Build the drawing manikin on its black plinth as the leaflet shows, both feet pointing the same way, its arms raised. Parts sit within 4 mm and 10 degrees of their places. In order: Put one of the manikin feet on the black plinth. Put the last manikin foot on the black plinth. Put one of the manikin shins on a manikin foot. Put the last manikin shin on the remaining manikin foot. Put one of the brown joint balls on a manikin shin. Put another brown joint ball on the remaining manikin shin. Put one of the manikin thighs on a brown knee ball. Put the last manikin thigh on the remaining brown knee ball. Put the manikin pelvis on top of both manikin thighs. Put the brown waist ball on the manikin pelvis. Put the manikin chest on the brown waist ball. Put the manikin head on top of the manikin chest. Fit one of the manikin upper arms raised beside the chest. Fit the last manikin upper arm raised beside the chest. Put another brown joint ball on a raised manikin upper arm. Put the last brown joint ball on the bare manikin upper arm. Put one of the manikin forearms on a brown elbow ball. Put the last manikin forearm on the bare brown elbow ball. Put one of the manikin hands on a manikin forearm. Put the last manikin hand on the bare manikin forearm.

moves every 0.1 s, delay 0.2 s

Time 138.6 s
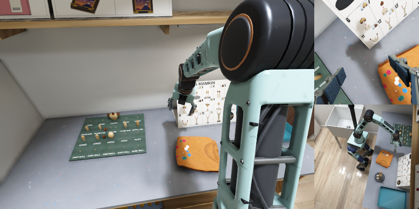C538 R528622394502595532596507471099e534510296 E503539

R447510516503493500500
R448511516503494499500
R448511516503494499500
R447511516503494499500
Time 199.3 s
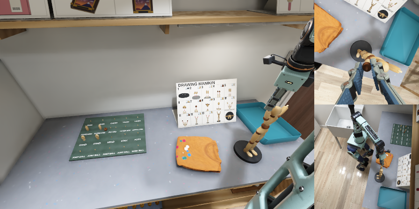C538 R614583360517596521564473572020e554504272 E503539

R502504500
R501505500
R501505500
R501503501
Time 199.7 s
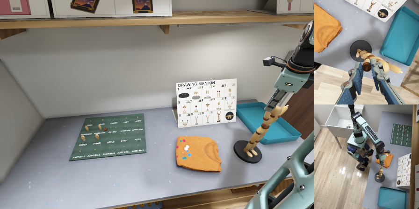C538 R614585360517596521564473572020e555504273 E503539

hold
hold
hold
R500502500
R501504500
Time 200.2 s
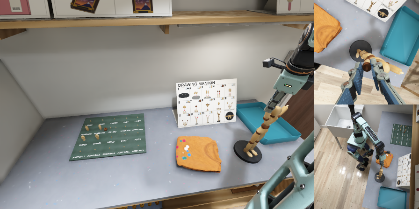C538 R615586360517596521564473572020e555505273 E503539

hold
R501501500500500500511
hold
hold
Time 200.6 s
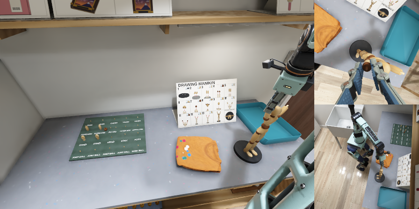C538 R615587360517596521564473572020e555505273 E503539

hold
hold
hold
R496490499500500501500
R488482499
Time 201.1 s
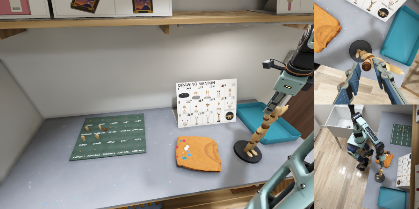C538 R615587360517596521564473572031e555505273 E503539

R472487503500499502500
R457499507500498503500
R450509510499498503500
R449514511499499503503
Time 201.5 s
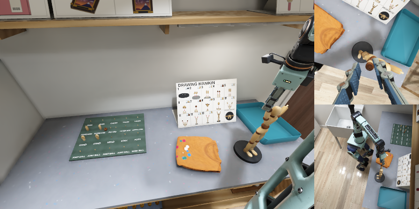C538 R609582361516597521564474572031e552504272 E503539

R451518511500499503500
R451519511500498504500
R450519511500498504500
R450519511500499504500
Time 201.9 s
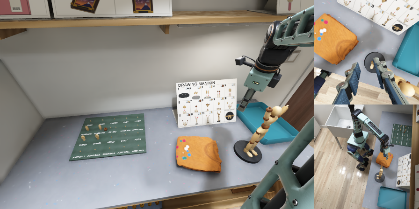C538 R587588365511597521564477573034e547503270 E503539

R450518511500498503500
R451519511500498503500
R450519511499498504500
R450519511500499504500
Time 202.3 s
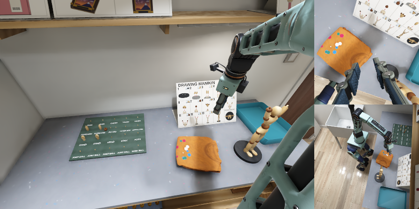C538 R565596370506598521563480575034e545503272 E503539

R450519511500498504500
R450518511500498504500
R450519512500498504500
R451519511500499503500e503507522
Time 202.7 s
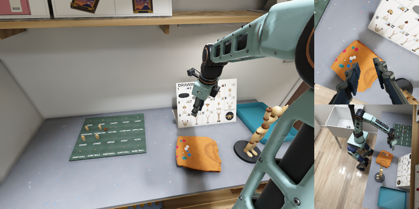C538 R544605374501598520562484577034e545504278 E503539

R450519511500499503500
R451518512501498504500
R450518511501498504500
R450518511500498504500
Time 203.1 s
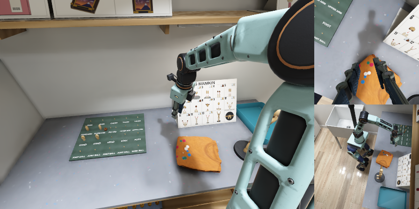C538 R522613379496598519562487578034e545507288 E503539

R450519511500498503500
R451519511501499503500
R451518511501499504500
R451518511500498504500
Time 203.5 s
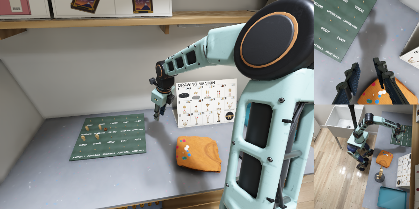C538 R500621384491598519560490580034e542513301 E503539

R451519511500498504500
R450519511501498504500
R450518511501499503500
R450518511501499503500
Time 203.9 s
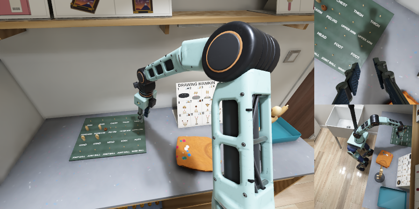C538 R478629388486597518558494581034e534520312 E503539

R451519512501499504500
R451519512501498504500
R451518511501498504500
R451518511501499503500
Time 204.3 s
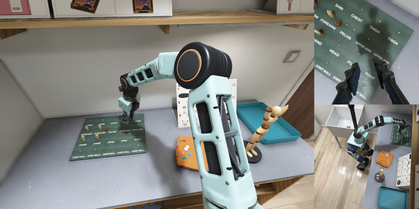C538 R456638393481596518557496582034e523531322 E503539

R451519512501499503500
R451520512501499503500e472537513
R453522511501499504500
R457523510502498504500
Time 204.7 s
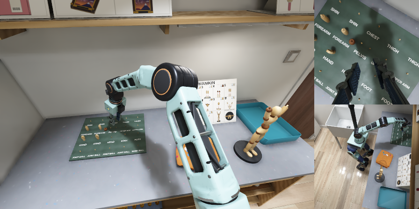C538 R435646398476596517556499583034e509545329 E503539

R469521507
R483517505501499502500
R493509503501500502500
hold
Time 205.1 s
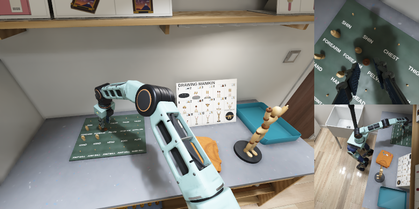C538 R417656401473595517554500584034e498561332 E503539

R500499500
hold
hold
hold
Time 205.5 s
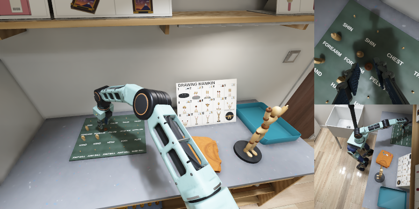C538 R415658402471594518554500584034e497564333 E503539

R500507501
R500514501
R499518500
R499516500
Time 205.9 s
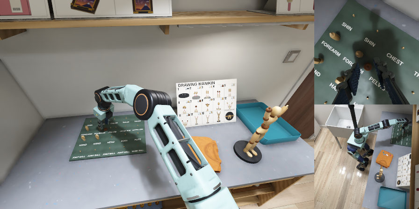C538 R415660402471594518554500584034e496564333 E503539

R500513500
R501508500
hold
R500501500
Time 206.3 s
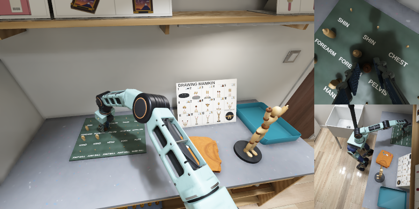C538 R415667402471594518554500584034e496568334 E503539

hold
R500500500500500500466
R500500500
hold
hold
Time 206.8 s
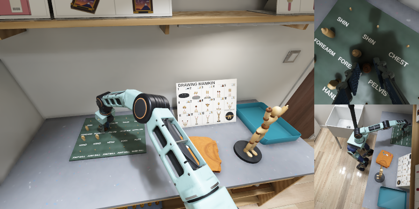C538 R415667402471594518554500584032e496569334 E503539

hold
hold
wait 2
R501489499499502500500
R505476499499504500500
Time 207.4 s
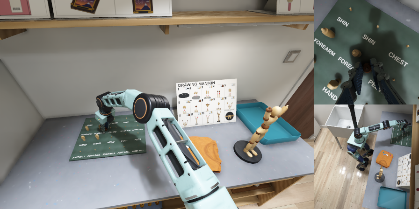C538 R415667402471594518554500584020e496569334 E503539

R520468498498507500500
R536468495497509501500
R546470494497509501500
R549472493496508500500
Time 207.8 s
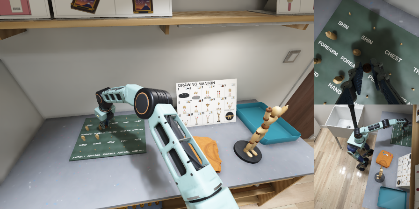C538 R419659402472594519559501581020e499561333 E503539

R549475493496509500500
R550476494496510500500
R551476493496510500500
R549476493496509500500
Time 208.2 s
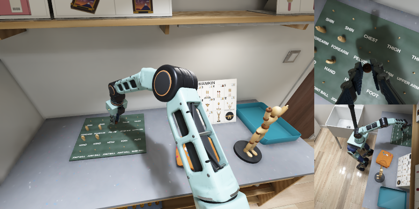C538 R439647399473594519569505572020e513542329 E503539

R549476494497509500500e532476483
R550476494497510500500
R550476494497510501500
R550476493497510501500
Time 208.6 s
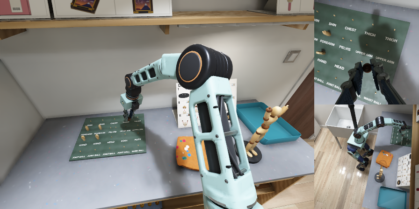C538 R461636396475595519579509561020e527529322 E503539

R550477493496510500500
R549477494496510500500
R550477494497509501500
R551478493497509501500
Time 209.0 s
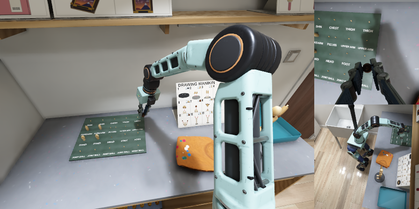C538 R483625393477595519587512548020e538520312 E503539

R551479493497510500500
R551480494497510500500
R551480493498510500500
R552480493498510500500
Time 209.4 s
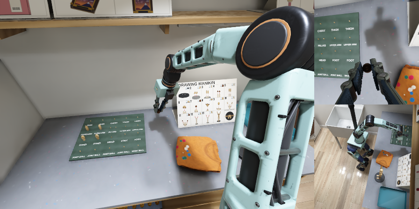C538 R504615391478596519593515534020e546513301 E503539

R552481493497510500500
R552482494497510501500
R551483494498510501500
R552483493498510500500
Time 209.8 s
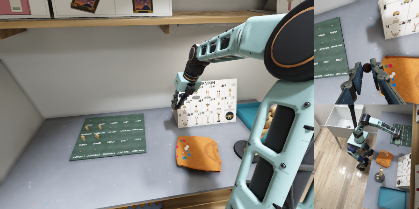C538 R527607388480596519597516519020e550510292 E503539

R552483493498510500500
R553484493498511501500
R553485493497511501500e514502496
R553485493498510500500
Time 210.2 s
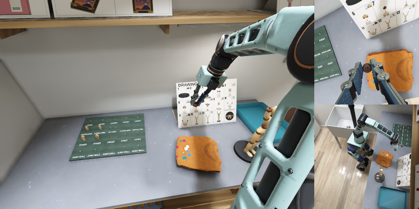C538 R550599385482596519598518504020e553508287 E503539

R553487493498510500500
R553487493498510501500
R554487493498510501500
R554488493498510500500
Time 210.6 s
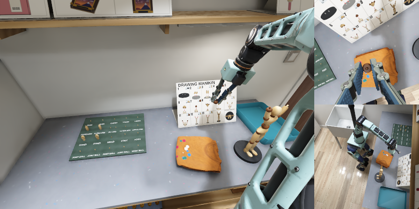C538 R573593382483597519597519488020e559509286 E503539

R554488493499511500500
R553489493499511500500
R554489493499510500500
R554489494498510500500
